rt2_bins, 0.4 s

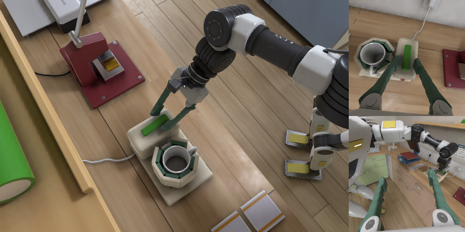R 447 -119 400, -10 95 -29, 95 18 26, 124. L 816 333 148, 47 47 -75, 71 -71 0, 41. Camera 715 630 869, 9 -40 -91, -98 -19 -1

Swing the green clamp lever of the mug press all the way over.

0 128 128 128 128 128 128 0 117 116 154 128 128 128 165
